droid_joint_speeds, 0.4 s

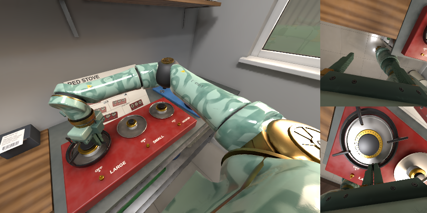R joints 102 15 -98 91 -115 100 2, 473 -24 137, 0 1 -100, 68 -73 -1, 5. L joints 158 73 -130 122 154 -121 86, 358 354 283, 0 0 -100, 0 -100 0, 110. Torso joints 333. Base. Head -41 40. Camera 133 -56 519, 58 -50 -64, -65 -76 0

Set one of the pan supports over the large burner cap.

[-0.04, -0.01, -0.02, -0.02, -0.02, -0.04, 0.01, 1.00, 0.00, -0.01, 0.00, 0.00, 0.00, 0.00, 0.00, 0.00, 0.000, 0.000, 0.000, 0.000, 0.00, 0.00]
